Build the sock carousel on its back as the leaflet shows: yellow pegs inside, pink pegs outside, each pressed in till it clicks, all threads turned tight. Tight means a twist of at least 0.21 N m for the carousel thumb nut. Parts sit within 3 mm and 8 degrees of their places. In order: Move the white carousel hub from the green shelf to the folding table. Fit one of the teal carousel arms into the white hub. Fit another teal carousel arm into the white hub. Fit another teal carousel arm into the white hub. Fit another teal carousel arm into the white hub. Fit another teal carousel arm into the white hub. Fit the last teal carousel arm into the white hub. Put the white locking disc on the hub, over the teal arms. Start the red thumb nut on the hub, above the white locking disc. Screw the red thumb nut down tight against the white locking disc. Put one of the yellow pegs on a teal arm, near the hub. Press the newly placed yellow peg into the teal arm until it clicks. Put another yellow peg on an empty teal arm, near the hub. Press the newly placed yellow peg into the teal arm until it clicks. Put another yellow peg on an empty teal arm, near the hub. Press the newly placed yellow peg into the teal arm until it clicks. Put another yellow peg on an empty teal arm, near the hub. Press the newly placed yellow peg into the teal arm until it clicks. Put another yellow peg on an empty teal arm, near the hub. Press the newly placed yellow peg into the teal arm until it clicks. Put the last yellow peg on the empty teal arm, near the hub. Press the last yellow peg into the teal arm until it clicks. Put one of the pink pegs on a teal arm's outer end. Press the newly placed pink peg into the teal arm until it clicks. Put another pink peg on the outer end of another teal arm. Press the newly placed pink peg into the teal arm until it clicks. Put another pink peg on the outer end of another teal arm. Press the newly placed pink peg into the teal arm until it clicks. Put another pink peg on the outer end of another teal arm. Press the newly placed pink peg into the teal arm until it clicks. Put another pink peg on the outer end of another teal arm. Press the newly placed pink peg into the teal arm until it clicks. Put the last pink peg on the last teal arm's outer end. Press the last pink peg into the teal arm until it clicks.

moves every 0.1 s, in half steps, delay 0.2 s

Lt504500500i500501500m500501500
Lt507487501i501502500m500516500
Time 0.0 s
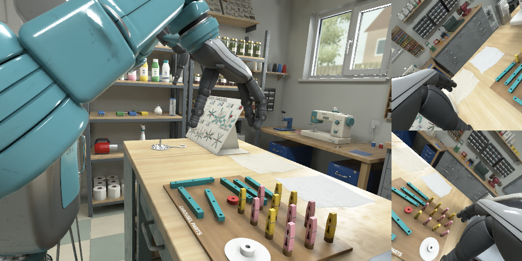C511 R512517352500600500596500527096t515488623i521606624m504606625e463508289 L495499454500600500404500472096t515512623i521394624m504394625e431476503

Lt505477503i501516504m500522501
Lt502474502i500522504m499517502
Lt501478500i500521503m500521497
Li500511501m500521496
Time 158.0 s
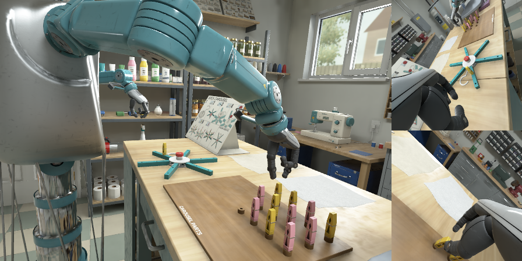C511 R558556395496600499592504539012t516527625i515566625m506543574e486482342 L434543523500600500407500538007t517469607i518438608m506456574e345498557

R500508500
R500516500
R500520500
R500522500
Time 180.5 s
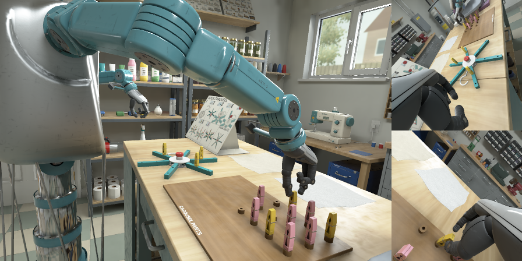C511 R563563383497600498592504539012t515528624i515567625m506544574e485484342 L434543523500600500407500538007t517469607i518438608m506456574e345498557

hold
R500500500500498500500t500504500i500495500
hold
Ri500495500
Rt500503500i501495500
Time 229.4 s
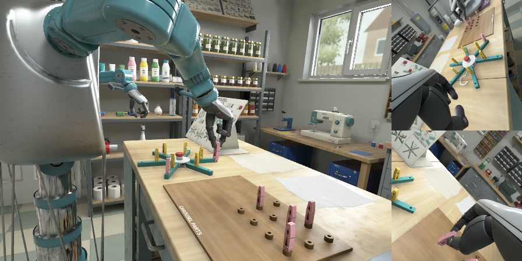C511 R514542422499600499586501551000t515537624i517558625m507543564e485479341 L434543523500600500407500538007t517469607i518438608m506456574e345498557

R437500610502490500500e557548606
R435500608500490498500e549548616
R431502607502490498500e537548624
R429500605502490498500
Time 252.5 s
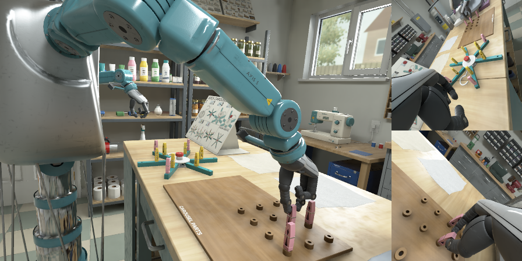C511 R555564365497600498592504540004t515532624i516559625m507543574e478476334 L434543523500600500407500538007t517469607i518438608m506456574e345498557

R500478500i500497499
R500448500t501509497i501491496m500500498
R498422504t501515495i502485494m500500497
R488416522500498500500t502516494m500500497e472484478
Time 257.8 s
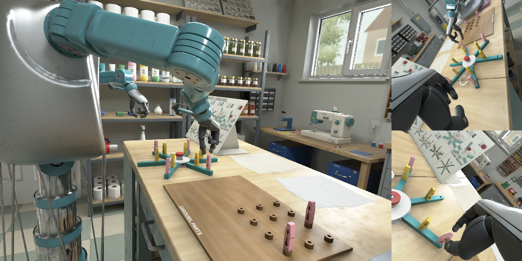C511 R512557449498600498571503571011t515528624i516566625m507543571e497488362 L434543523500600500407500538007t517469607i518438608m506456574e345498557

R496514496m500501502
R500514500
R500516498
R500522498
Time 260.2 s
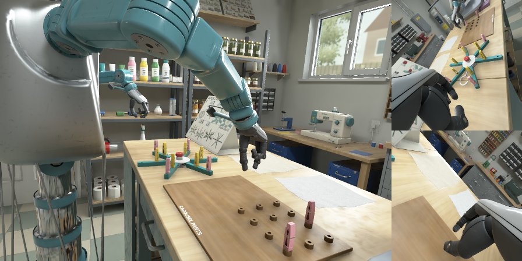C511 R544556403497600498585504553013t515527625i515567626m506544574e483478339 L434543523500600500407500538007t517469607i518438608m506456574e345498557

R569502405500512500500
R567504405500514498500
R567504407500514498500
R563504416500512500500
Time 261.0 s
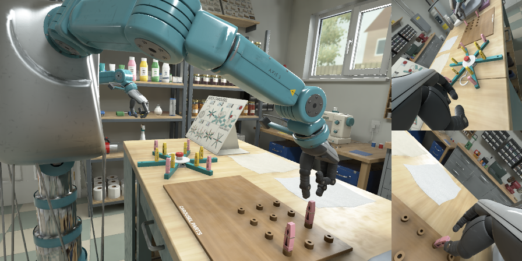C511 R568557371496600499592504539013t515527625i515567626m506544574e485480341 L434543523500600500407500538007t517469607i518438608m506456574e345498557

hold
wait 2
R498506500
R500516500
R500530500
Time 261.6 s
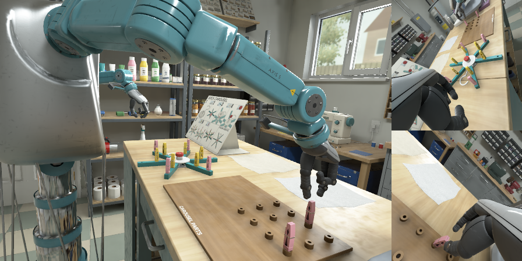C511 R568557371497600498592504539013t515527625i515567626m506544574e485480341 L434543523500600500407500538007t517469607i518438608m506456574e345498557

R500536500
R500524500
hold
hold
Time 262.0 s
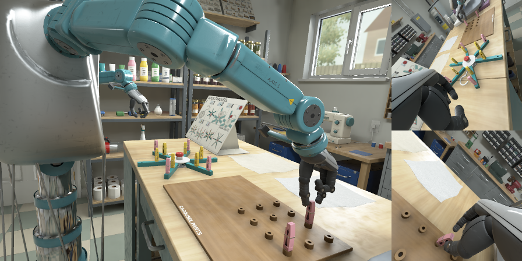C511 R568563371497600498592504539013t515527625i515567626m506544574e487482343 L434543523500600500407500538007t517469607i518438608m506456574e345498557

R500500500
Rt499504500i500496500
R500500500500498500500t500506500i501494500
Rt500506500
Rt500506500i501494500
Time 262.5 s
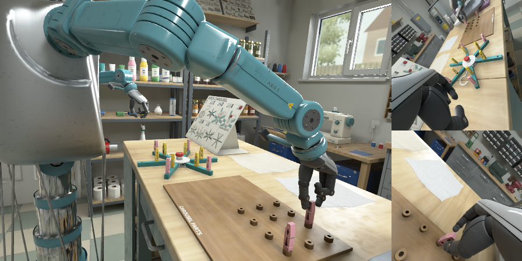C511 R568563371497600498592504539011t515529625i515565626m506544574e487482343 L434543523500600500407500538007t517469607i518438608m506456574e345498557

Rt500506500i500494500
Rt500506500i500494500
Rt500504499i500496499
Rt501510496i502491496m500500498
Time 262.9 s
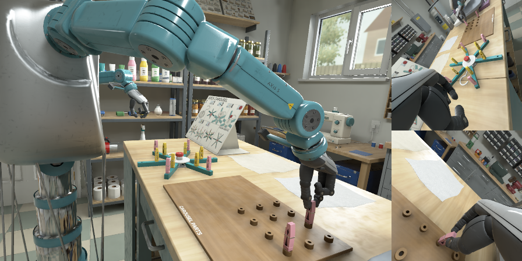C511 R568563371497600498592504539002t515535625i516559626m506544574e487482343 L434543523500600500407500538007t517469607i518438608m506456574e345498557

Rt502516494i503485494m500500497
R500494500500502500500t502518493i503483493
R500478500m500500497
R500446500m500500497
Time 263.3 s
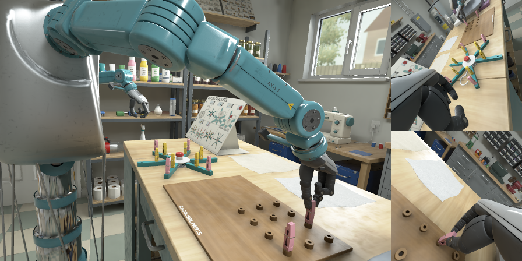C511 R568563371497600498592504539000t515536624i516558625m506544572e486482343 L434543523500600500407500538007t517469607i518438608m506456574e345498557

R498420504500498500500m500500497
R490414524502490500500m500500497
R480426550502482500500
R469456582500472500500m500500497
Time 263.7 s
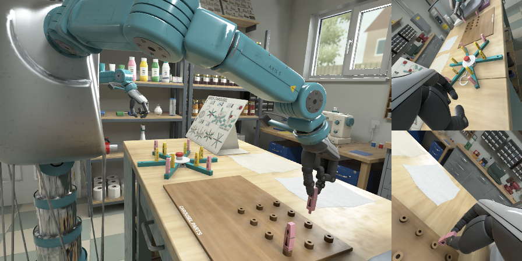C511 R568551372497600498592503540000t515537624i516558625m506544569e483477339 L434543523500600500407500538007t517469607i518438608m506456574e345498557

R461482608500464498500
R455496620502458498500i503483493m500500497
R453500618502458500500
R455502618502458500500m500500497
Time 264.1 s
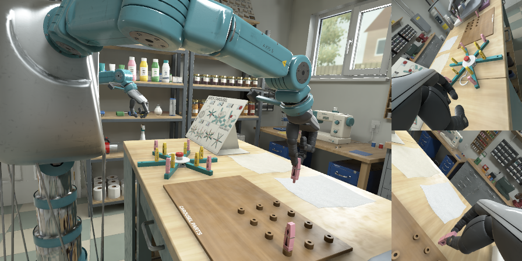C511 R561542391499600498580502559000t515537624i516558625m506544566e484477339 L434543523500600500407500538007t517469607i518438608m506456574e345498557

R455500618502458500500
R455500620502458500500e532514544
R455500620504458500500e534512550
R455500618504458500500
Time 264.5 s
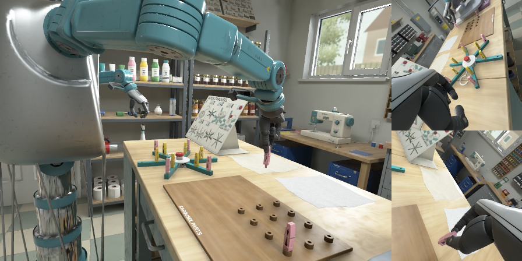C511 R550542416500600499558501582000t515537624i516558625m506544563e490480347 L434543523500600500407500538007t517469607i518438608m506456574e345498557

R453500616502460500500
R455500618502460500500
R455500618502458500500
R455500618504458500500
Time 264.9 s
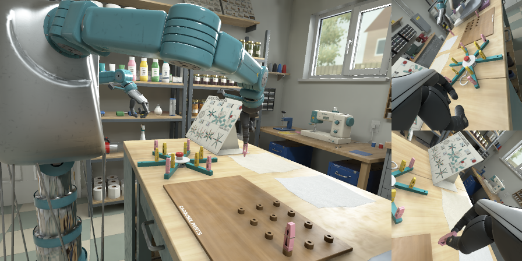C511 R540542442500600500530500595000t515536624i516558625m506544563e498484361 L434543523500600500407500538007t517469607i518438608m506456574e345498557

R455500618504460500500e525514596
R455500618502460500500e519510604
R457502614502460498500e511514610
R461514600502464500500e501520602
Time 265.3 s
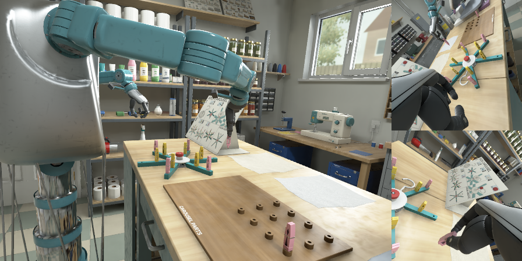C511 R530543468499600502499498600000t515536624i516558625m506544563e503488382 L434543523500600500407500538007t517469607i518438608m506456574e345498557

R469530580502472500500e493522588
R482544548502484500500
R494554518502494500500
R498560502
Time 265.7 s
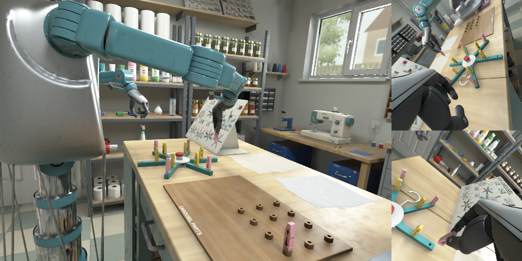C511 R523547488499600503475497597000t515537624i516558625m506544563e502492401 L434543523500600500407500538007t517469607i518438608m506456574e345498557

R500556500
R500534500
hold
hold
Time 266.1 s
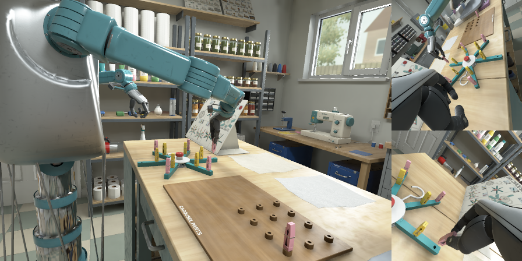C511 R522559489498600503474496596000t515536624i516558625m506544563e499498403 L434543523500600500407500538007t517469607i518438608m506456574e345498557

hold
R502500500
hold
R500504500500498500500
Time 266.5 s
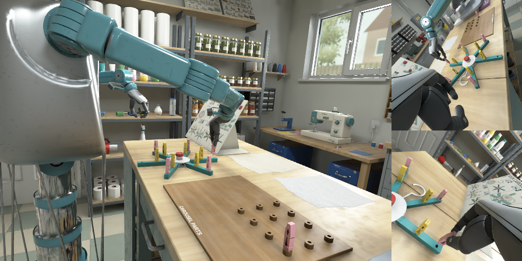C511 R522559489499600504474496596000t515536624i516558625m506544563e499498403 L434543523500600500407500538007t517469607i518438608m506456574e345498557

R500510498498494498500
R502514498498492498500
R502514498
R500512500
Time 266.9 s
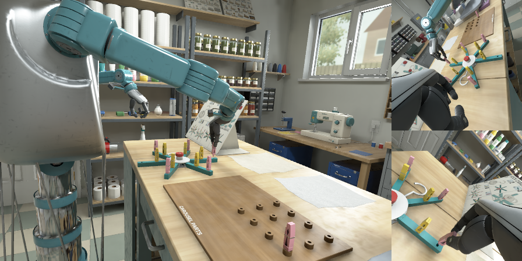C511 R522561488500600503470497596000t515536624i516558625m506544563e499499404 L434543523500600500407500538007t517469607i518438608m506456574e345498557

R500512500
R500514500
R500518500
R500518498
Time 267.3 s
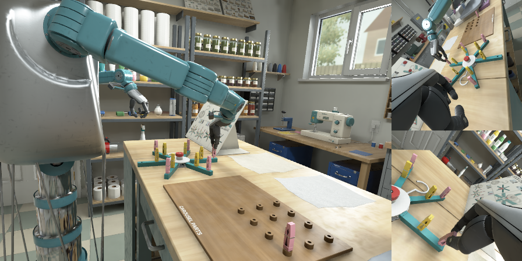C511 R523563489499600503470497595000t515537624i516557625m506544563e498500405 L434543523500600500407500538007t517469607i518438608m506456574e345498557

hold
hold
R500508496t500512496i502487495m500501500
R500504496498498500500t500504499i501495499m500501500
R500502498t500499500i500501500m500499500
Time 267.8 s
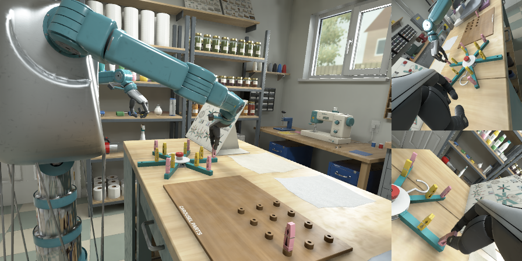C511 R522563489500600503470497595000t515537624i516558625m506545563e498500406 L434543523500600500407500538007t517469607i518438608m506456574e345498557

Rt501499500i500501500m500499500
R500504498t501498500i500501500
R500500498500502500500t501498500i500502500
R500484502494502498500t500494500i499505500m500500502
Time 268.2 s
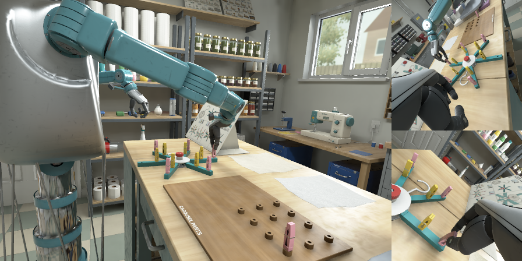C511 R522564488499600503469497595002t515535624i516560626m507544563e498500406 L434543523500600500407500538007t517469607i518438608m506456574e345498557

R500470504488500496500t500493500i500507500m500498504
R500468498490500498500i500504500m500499506
R502476486t500497500i500502500
R506488480m500500503e508488480
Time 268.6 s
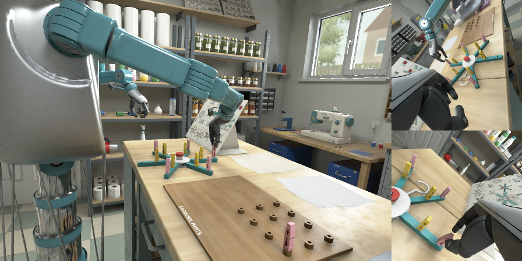C511 R522559488501600497470503595011t515528624i516566626m507543567e499497406 L434543523500600500407500538007t517469607i518438608m506456574e345498557

R506498482m500502504e506492484
R504508490m500501504
R502514496
R500514500m500500502
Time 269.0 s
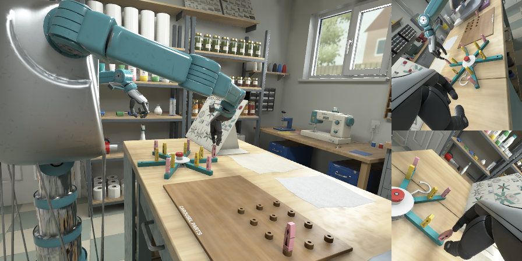C511 R524558485501600496470504595013t515527624i515566626m507544571e500495403 L434543523500600500407500538007t517469607i518438608m506456574e345498557

R500518498m500500502
R500522498
R502526496
R502526496i499502500
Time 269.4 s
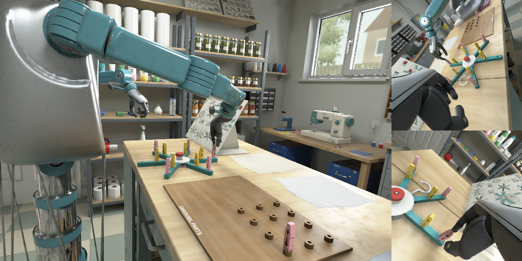C511 R523559485501600498470502595012t515527624i516565625m507544574e500496403 L434543523500600500407500538007t517469607i518438608m506456574e345498557

hold
R500518494i499504501
hold
R502516494i499505502
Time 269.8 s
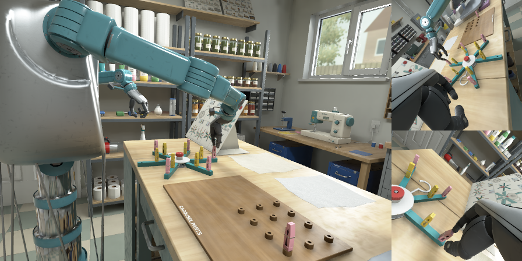C511 R523560486501600498470502595011t515527624i515564624m507544574e500497404 L434543523500600500407500538007t517469607i518438608m506456574e345498557

R502504494i499505502
R502492490i499505502
R506476462498512500500i499504501
R511464428500524500500i500501500
